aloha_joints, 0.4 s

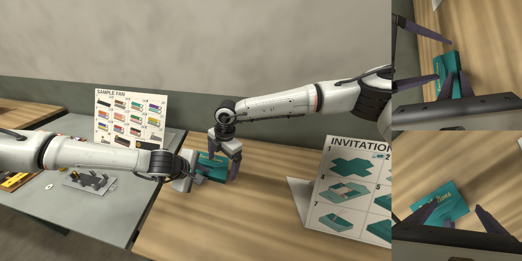R joints 109 36 -121 99 -79 72 127, 474 -202 54, 0 -6 -100, -94 -34 2, 120. L joints 97 12 -117 102 -121 30 -16, 461 -128 39, 29 -57 -76, -70 42 -58, 20. Torso joints 366. Base. Camera 154 -19 500, 78 -18 -59, -22 -97 0
[1.698, 0.205, -2.047, 1.777, -2.106, 0.526, -0.276, 0.16, 1.896, 0.630, -2.106, 1.721, -1.383, 1.256, 2.215, 0.93, 0.366, 0.000, 0.000, 0.000]

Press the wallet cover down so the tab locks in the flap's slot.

[1.698, 0.194, -2.054, 1.756, -2.076, 0.522, -0.292, 0.16, 1.891, 0.627, -2.107, 1.717, -1.384, 1.254, 2.213, 0.93, 0.366, 0.000, 0.000, 0.000]
